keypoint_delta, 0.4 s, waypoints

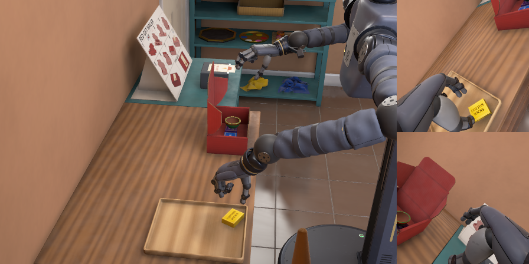R 188 800 1795, -56 82 -13, -80 -57 -18, 76, tips 15 1 124, 23 92 125, 6 92 125, -10 40 66, -21 39 59. L 96 872 1126, 1 100 -1, 82 -1 -57, 48, tips 15 -15 125, 24 -78 126, 6 -78 126, -10 -40 66, -21 -39 59. Base. Camera 1763, 0 51 86, 100 0 0

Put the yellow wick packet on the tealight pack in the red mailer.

R500500500496498500504503501t500500500i500500500m500499500r500500500l500500500 L499500491499501500501500502t500500500i500500500m500501500r500500500l500500500 B500500500
